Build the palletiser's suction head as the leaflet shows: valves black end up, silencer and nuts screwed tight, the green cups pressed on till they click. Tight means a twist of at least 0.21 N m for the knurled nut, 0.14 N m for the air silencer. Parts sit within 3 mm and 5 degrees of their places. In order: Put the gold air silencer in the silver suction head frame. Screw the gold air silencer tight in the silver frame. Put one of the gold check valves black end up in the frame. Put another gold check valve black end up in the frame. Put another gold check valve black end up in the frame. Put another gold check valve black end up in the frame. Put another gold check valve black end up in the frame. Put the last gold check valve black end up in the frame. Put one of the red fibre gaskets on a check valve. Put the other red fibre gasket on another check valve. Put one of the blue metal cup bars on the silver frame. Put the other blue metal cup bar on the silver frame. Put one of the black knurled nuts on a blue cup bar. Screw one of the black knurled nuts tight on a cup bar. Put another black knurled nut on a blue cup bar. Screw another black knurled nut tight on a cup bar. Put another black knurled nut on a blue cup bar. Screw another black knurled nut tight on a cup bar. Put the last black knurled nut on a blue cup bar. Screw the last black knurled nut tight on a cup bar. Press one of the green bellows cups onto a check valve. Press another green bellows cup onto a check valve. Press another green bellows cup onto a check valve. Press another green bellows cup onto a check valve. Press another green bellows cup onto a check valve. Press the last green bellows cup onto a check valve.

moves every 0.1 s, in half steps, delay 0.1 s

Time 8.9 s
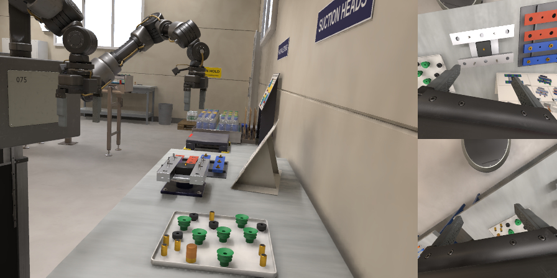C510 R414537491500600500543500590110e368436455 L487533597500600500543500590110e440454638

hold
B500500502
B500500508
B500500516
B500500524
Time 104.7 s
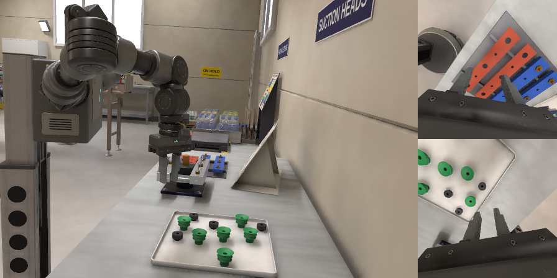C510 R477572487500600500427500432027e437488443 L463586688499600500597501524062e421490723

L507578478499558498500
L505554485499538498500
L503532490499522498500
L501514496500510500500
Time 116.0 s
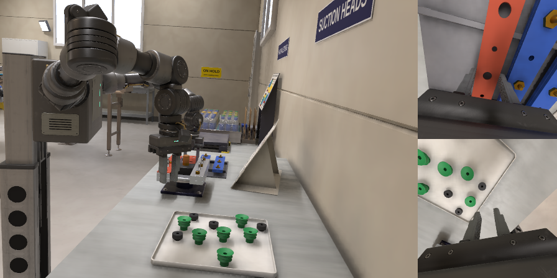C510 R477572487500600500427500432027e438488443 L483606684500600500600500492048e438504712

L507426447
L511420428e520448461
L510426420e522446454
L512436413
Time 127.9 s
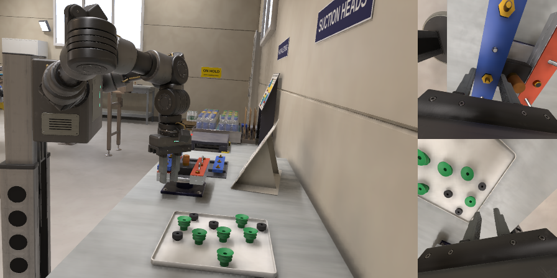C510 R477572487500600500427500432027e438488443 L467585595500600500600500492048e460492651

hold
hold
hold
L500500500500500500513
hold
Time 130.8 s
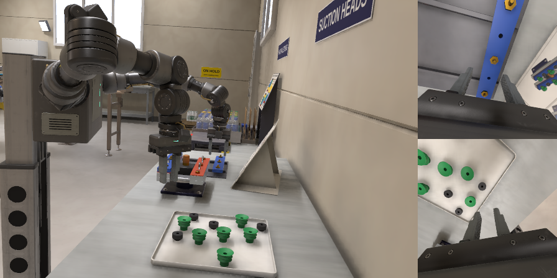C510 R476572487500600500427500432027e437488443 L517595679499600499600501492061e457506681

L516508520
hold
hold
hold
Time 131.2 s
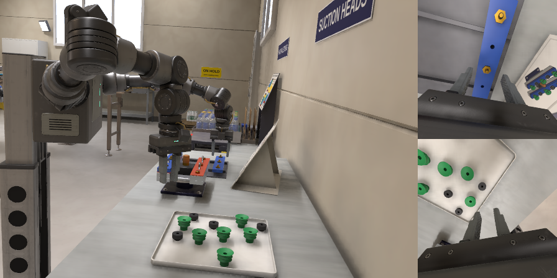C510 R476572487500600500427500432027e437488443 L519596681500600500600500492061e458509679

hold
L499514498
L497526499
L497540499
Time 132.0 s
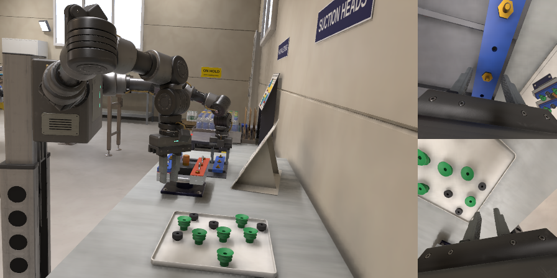C510 R477572487500600500427500432027e438488443 L518606681500600500600500492061e459517678

hold
hold
L500500500500500500460
L500500500500500500460
L500500500500500500460
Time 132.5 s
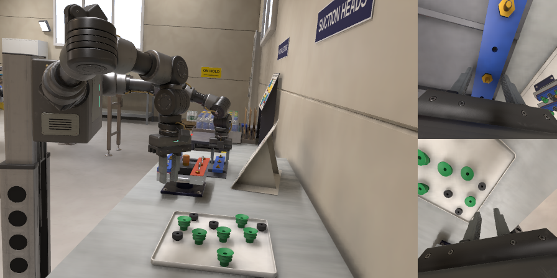C510 R476572487500600500427500432027e438488443 L518606681500600500600500492061e459517678

L498500501500500500460
L500500500500500500490
L500500500500500500490
L500496500500500500490
L499480498
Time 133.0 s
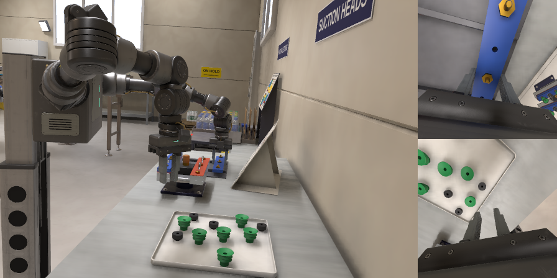C510 R476572487500600500427500432027e438488443 L518607681500600500600500492048e459517677

L497458491
L493428469
L484406444
L479404425
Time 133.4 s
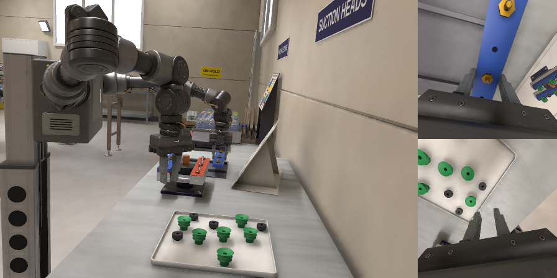C510 R477572487500600500427500432027e438488443 L517595675500600500600500492048e458508680

L478416414e492432494
L477432404e495438480
L474444397e498448471
L471456389e499454462
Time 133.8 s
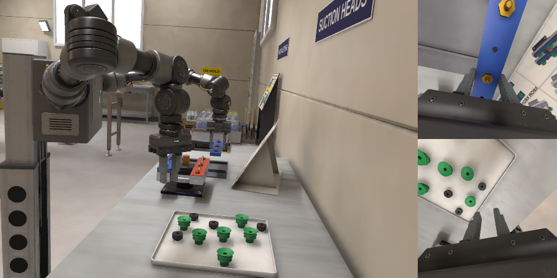C510 R477572487500600500427500432027e438488443 L513581656500600500600500492048e457495677

L469468388e503464454
L468480386e507478449
L470488385e507482442
L472494385e506482434
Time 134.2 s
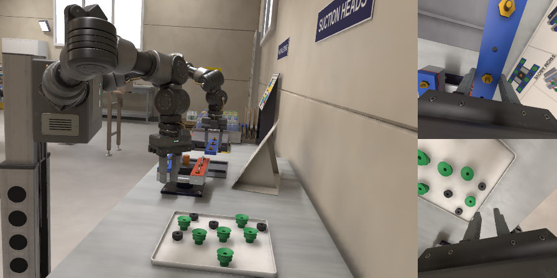C510 R477572487500600500427500432027e438488443 L507576633500600500600500492048e458490667

L470496385e507488430
L467498384e506498428
L470498385e505504424
L473498393e502506423
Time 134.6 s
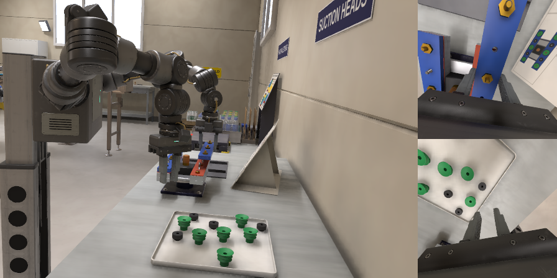C510 R477572486500600500427500432027e438488443 L501577609500600500600500492048e460489651

L475498405e500504428
L480498431e496500448
L486498456
L493496481
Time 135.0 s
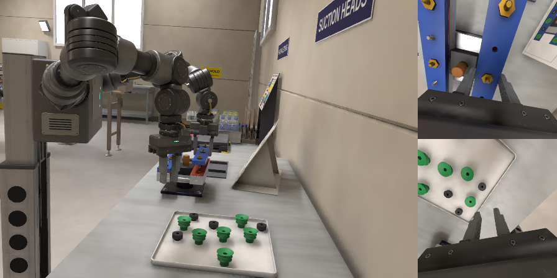C510 R477573486500600500427500432027e438488443 L497577593500600500600500492048e459490639

hold
hold
hold
hold
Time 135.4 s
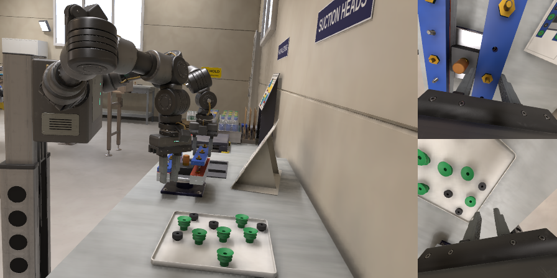C510 R477572487500600500427500432027e438488443 L497577593499600500600501492048e459490639

hold
L497504499
L497510499
L497516499
L500518500
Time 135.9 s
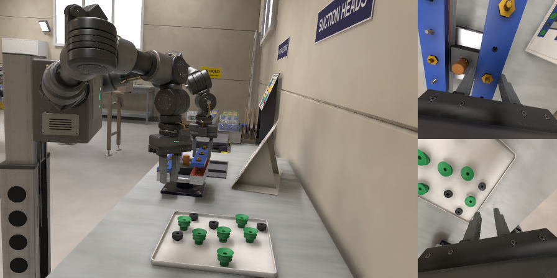C510 R477572487500600500427500432027e438488443 L497579593499600500600501492048e460492639

L500522500
L500524500
L498520501
L498514501
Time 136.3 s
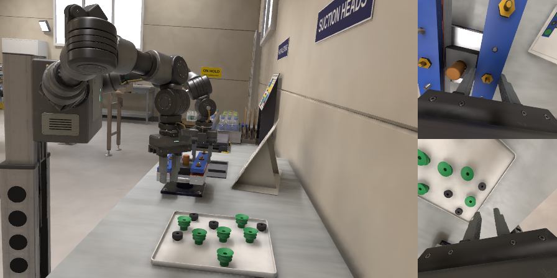C510 R477572487500600500427500432027e438488443 L497585593499600500600501492048e461496639

L498506501
hold
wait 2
L500500500500500500513
hold
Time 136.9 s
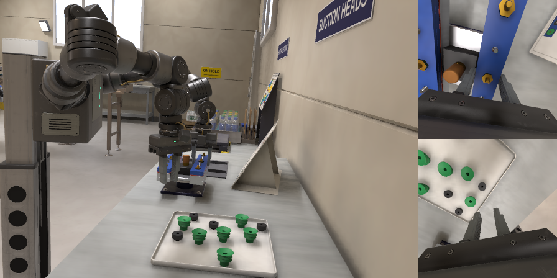C510 R477572487500600500427500432027e438488443 L497586593500600500600500492048e461496639

hold
hold
L500498500
L498482501
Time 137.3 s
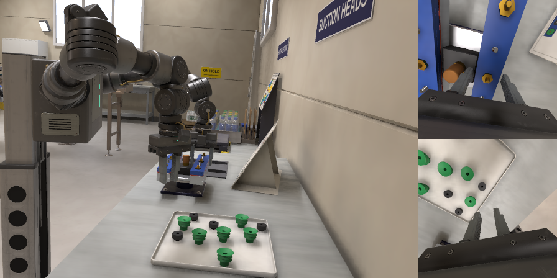C510 R477572486500600500427500432027e438488443 L497586592500600500600500492061e461496639

L498464505
L497450520
L493446541
L486462575
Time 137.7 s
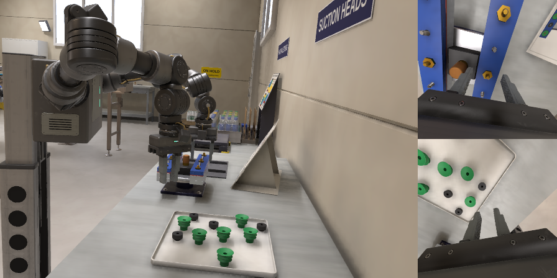C510 R476572486500600500427500432027e438488443 L496578595500600500600500492061e460490643

L482482604e491472605
L479496620
L477496627
L477496625
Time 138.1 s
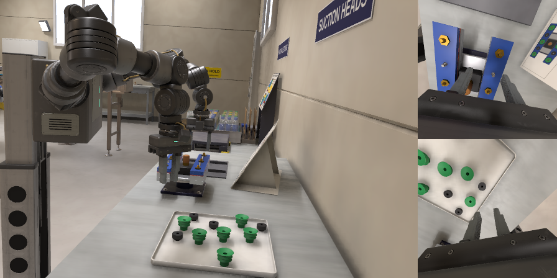C510 R477572487500600500427500432027e437488443 L492575616500600500600500492061e457486667

L477496625
L477498625
L477496625e453490600
L477496627e447490595
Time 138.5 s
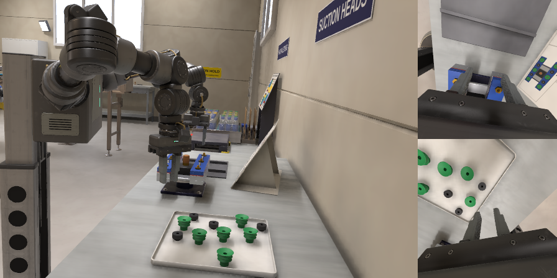C510 R476572486500600500427500432027e437488443 L487574642500600500600500492061e448485689

L477496625e445494590
L477496625e443500584
L477496625e439500579
L478496624
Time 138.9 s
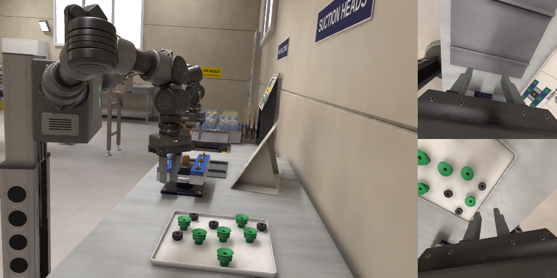C510 R476572487500600500427500432027e437488443 L482573668500600500600500492061e436485707

L480496622
L481498609
L482498593
L489498565
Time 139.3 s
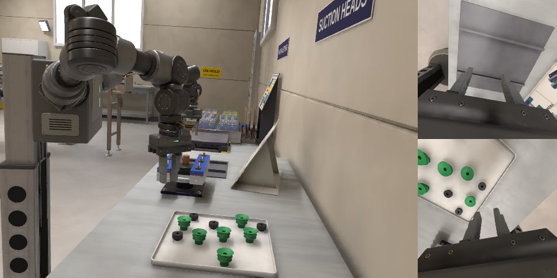C510 R476572487500600500427500432027e437488443 L478573692500600499600500492061e424486719

L491498541
L496498518
hold
hold
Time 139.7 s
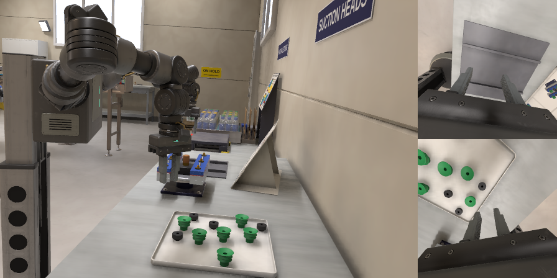C510 R476572487500600500427500432027e437488443 L476572700500600500600500492061e422487721

hold
hold
R505502509500484500513
R511508519500466500500
R520522533500438500500
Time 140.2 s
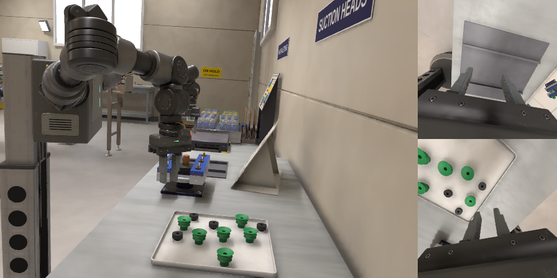C510 R477573488500600500432500427027e439488444 L476572699500600500600500492061e422487721

R529534545500416500500
R533544552500402500500
R534548554500400500500
R533548556500398500500e562528544
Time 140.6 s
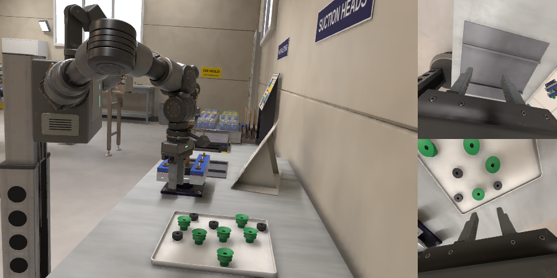C510 R483580497499600499485499401040e451488453 L476572699500600500600500492061e422487721

R532548554499398498500e556536539
R531548553501398497500e552530545 L500500500
R533548552502400499500e548528545
R530542549502408499500e543534542
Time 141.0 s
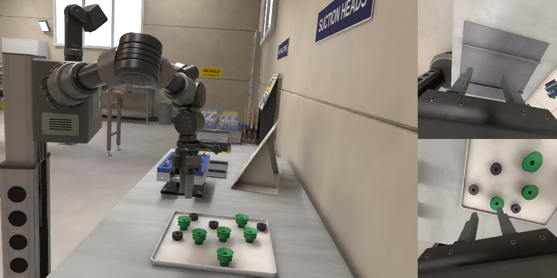C510 R489590508500600499555499416040e463495463 L476572699500600500600500492061e422487721

R526536542500422500500e537532538
R519524529499444498500e525516527
R510516518502466499500
R503508508502484499500
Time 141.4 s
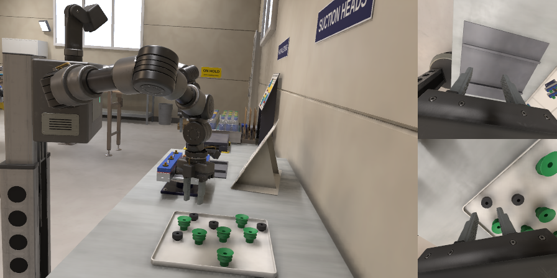C510 R494597516500600499588499453040e468499469 L476572700500600500600500492061e422487721

hold
hold
hold
R500504500500490500500
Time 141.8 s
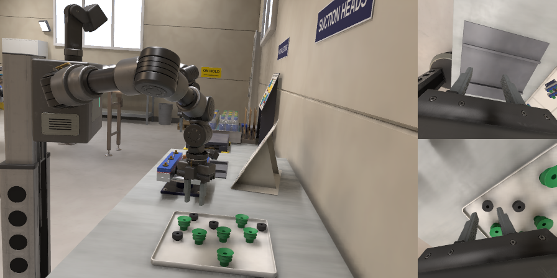C510 R494598517501600500590500457040e468499469 L476572699500600500600500492061e422487721

R500512500500480500500
R500526500500476500500
R502538499500476500500
R502544499e506542498
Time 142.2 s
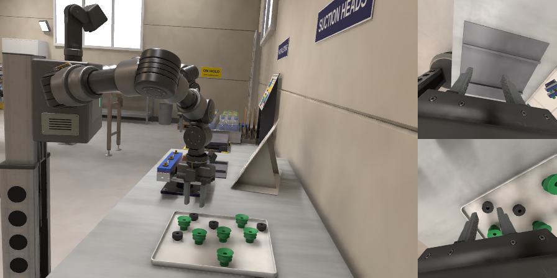C510 R494601517500600500595500469040e470502470 L476572700500600500600500492061e422487721

R500540500500494500500
R499532498
R500520500499500498460
R498510501
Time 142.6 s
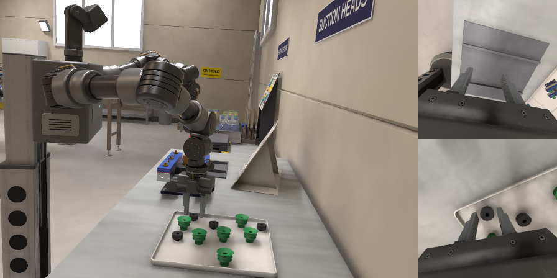C510 R495609516500600500596500474040e470508470 L476572699500600500600500492061e422487721

hold
hold
R500498500
R501484504501498502500
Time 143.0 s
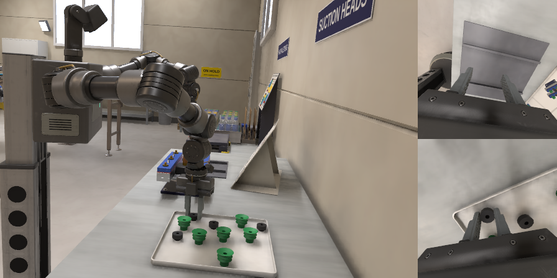C510 R494610516501600500596499474028e470508470 L476572700500600500600500492061e422487721

R500464513500494500500
R501444540500482500500
R501430568500468500500
R504424588500458500500
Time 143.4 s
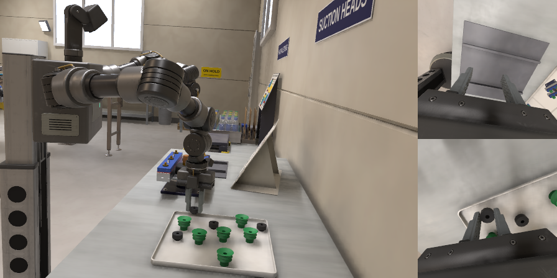C510 R495602522501600500598499482028e472502475 L476572699500600500600500492061e422487721

R504424596498452501500
R506424600499450503500
R504424601501450502500e518440587
R505430602500450500500
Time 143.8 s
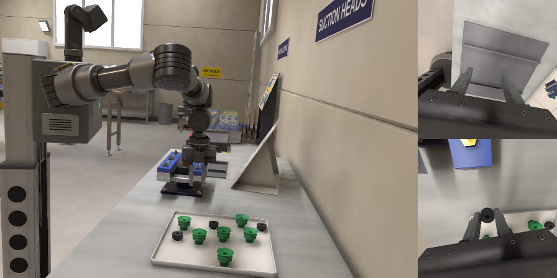C510 R496586542500600500599500517028e477491491 L476572700500600500600500492061e422487721

R504440607500448500500
R505462615500444500500
R506482619500442500500
R506494623502440499500
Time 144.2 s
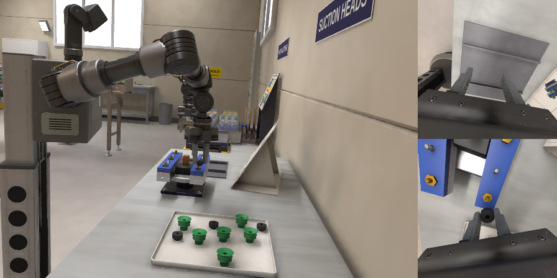C510 R496575564500600500585500553028e479484513 L476572700500600500600500492061e422487721

R504498626502438499500
R506500623502440499500
R504500619500442500500
R503500605500448500500
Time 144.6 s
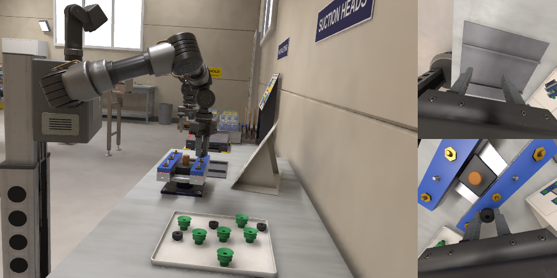C510 R497575590500600500555500584028e478484538 L476572700500600500600500492061e422487721

R504500583501458497500
R504506552502472499500
R501510527502486499500
R501508510
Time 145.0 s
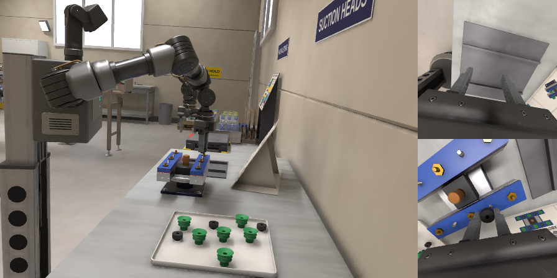C510 R497576606500600500531500595028e474485551 L476572700500600500600500492061e422487721

R501502502500498500500
hold
hold
R500500500
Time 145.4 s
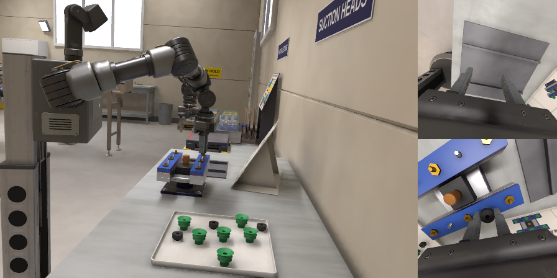C510 R497576606500600500529500596028e474485552 L476572700500600500600500492061e422487721

hold
R500504500
R502510499
R502514499
R501516497
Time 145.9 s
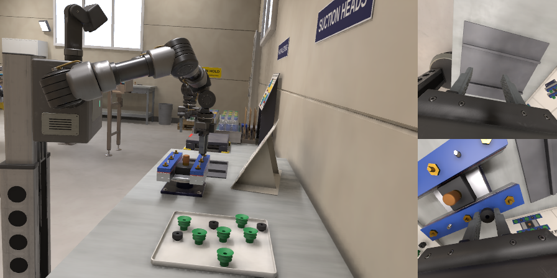C510 R498578606500600500529500596028e474487552 L476572700500600500600500492061e422487721

R499514498
R499512498
R500508500
hold
